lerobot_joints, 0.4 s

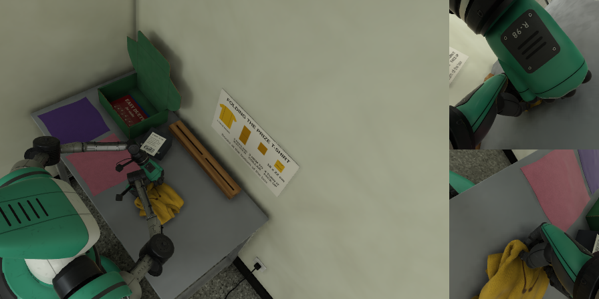R joints 63 -8 -86 64 55 -74 -30, 413 147 19, 23 -46 -86, -12 86 -50, 0, tips 14 41 122, 16 56 125, 3 57 125, -13 51 122, -28 53 109. L joints 42 47 -54 82 96 -53 -72, 503 176 21, 15 -8 -99, -16 98 -11, 2, tips 14 -38 125, 16 -56 125, 2 -54 126, -13 -47 121, -28 -49 110. Torso joints 311. Base. Camera 20 -428 1534, 48 30 -82, 74 -65 19
{"right_j1.pos": 62.9, "right_j2.pos": -7.9, "right_j3.pos": -86.2, "right_j4.pos": 64.1, "right_j5.pos": 55.4, "right_j6.pos": -73.9, "right_j7.pos": -29.9, "right_grip.pos": 0, "right_thumb_x.pos": 13.7, "right_thumb_y.pos": 41.2, "right_thumb_z.pos": 122.3, "right_index_x.pos": 16.0, "right_index_y.pos": 56.1, "right_index_z.pos": 125.1, "right_middle_x.pos": 3.3, "right_middle_y.pos": 56.6, "right_middle_z.pos": 124.9, "right_ring_x.pos": -12.5, "right_ring_y.pos": 51.2, "right_ring_z.pos": 122.0, "right_little_x.pos": -27.7, "right_little_y.pos": 52.5, "right_little_z.pos": 108.9, "left_j1.pos": 41.7, "left_j2.pos": 47.4, "left_j3.pos": -53.8, "left_j4.pos": 82.5, "left_j5.pos": 96.5, "left_j6.pos": -52.7, "left_j7.pos": -72.0, "left_grip.pos": 2, "left_thumb_x.pos": 13.8, "left_thumb_y.pos": -38.1, "left_thumb_z.pos": 125.0, "left_index_x.pos": 16.2, "left_index_y.pos": -56.0, "left_index_z.pos": 125.5, "left_middle_x.pos": 1.7, "left_middle_y.pos": -53.5, "left_middle_z.pos": 126.1, "left_ring_x.pos": -13.1, "left_ring_y.pos": -47.2, "left_ring_z.pos": 121.3, "left_little_x.pos": -27.6, "left_little_y.pos": -49.0, "left_little_z.pos": 109.6, "t1.pos": 311.1, "forward.pos": 0.0, "left.pos": 0.0, "turn_left.pos": 0.0}

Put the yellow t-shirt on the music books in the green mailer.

{"right_j1.pos": 63.2, "right_j2.pos": -5.3, "right_j3.pos": -84.7, "right_j4.pos": 68.1, "right_j5.pos": 55.8, "right_j6.pos": -73.5, "right_j7.pos": -26.3, "right_grip.pos": 0, "right_thumb_x.pos": 18.7, "right_thumb_y.pos": 69.2, "right_thumb_z.pos": 108.4, "right_index_x.pos": 19.3, "right_index_y.pos": 37.9, "right_index_z.pos": 117.4, "right_middle_x.pos": 4.2, "right_middle_y.pos": 47.5, "right_middle_z.pos": 120.6, "right_ring_x.pos": -12.4, "right_ring_y.pos": 50.2, "right_ring_z.pos": 121.7, "right_little_x.pos": -27.6, "right_little_y.pos": 52.9, "right_little_z.pos": 108.9, "left_j1.pos": 42.3, "left_j2.pos": 48.2, "left_j3.pos": -53.6, "left_j4.pos": 84.2, "left_j5.pos": 96.0, "left_j6.pos": -53.3, "left_j7.pos": -70.2, "left_grip.pos": 0, "left_thumb_x.pos": 19.3, "left_thumb_y.pos": -74.1, "left_thumb_z.pos": 107.2, "left_index_x.pos": 19.9, "left_index_y.pos": -36.5, "left_index_z.pos": 117.4, "left_middle_x.pos": 4.8, "left_middle_y.pos": -42.2, "left_middle_z.pos": 120.1, "left_ring_x.pos": -12.9, "left_ring_y.pos": -47.5, "left_ring_z.pos": 121.6, "left_little_x.pos": -27.6, "left_little_y.pos": -49.4, "left_little_z.pos": 109.6, "t1.pos": 310.6, "forward.pos": 0.1, "left.pos": 0.1, "turn_left.pos": 0.0}
